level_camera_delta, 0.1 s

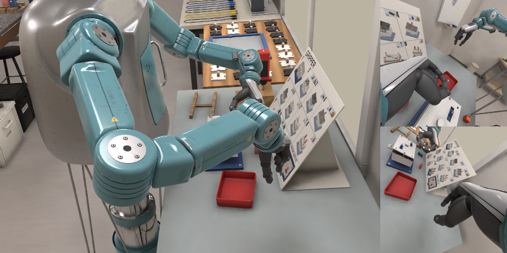R 141 606 791, 0 100 0, 59 0 81, 17, tips 15 24 124, 15 69 125, 7 44 74. L 81 632 1099, -70 44 -56, -68 -17 71, 0, tips 17 -38 106, 19 -51 108, 7 -44 68. Base. Camera 1599, -4 51 86, 100 9 0

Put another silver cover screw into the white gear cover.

R500500500500500500501t500500500i500500500m500500500 L494507494487509505500t500498499i500503498m500500500 B500500500
